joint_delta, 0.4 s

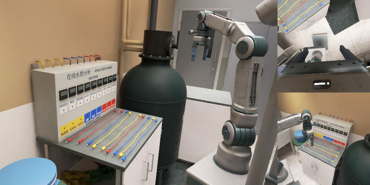R joints 40 -1 18 74 0 107 -21, 392 -127 509, 0 0 -100, 0 -100 0, 110. Torso joints 513. Base. Camera -207 887 605, 70 -65 -28, -66 -74 7

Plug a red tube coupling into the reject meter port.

R501497499502501500498500 B557497446
